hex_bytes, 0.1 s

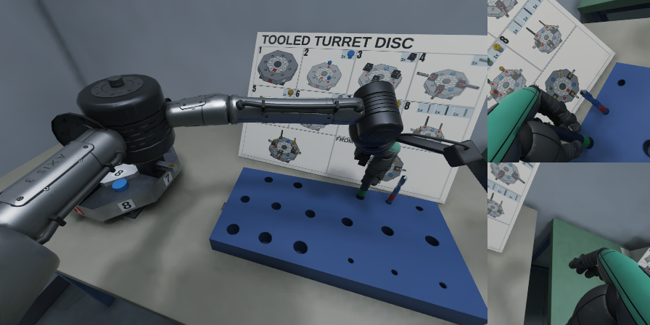R 473 82 87, -1 100 0, 67 0 74, 96, tips 15 -12 123, 21 106 124, 4 106 125, -13 107 122, -28 104 102. L 260 330 318, -1 100 1, -74 0 -67, 10, tips 15 -33 125, 24 -56 126, 6 -60 126, -10 -40 66, -21 -39 59. Base. Head 17 32. Camera 388, -3 64 77, 100 4 0

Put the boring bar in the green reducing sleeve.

800800800800800800000800800800800800800800800800800800800800800800800800800800800800FFF8007EF7F6800800800800800800800800800800800800800800800800800
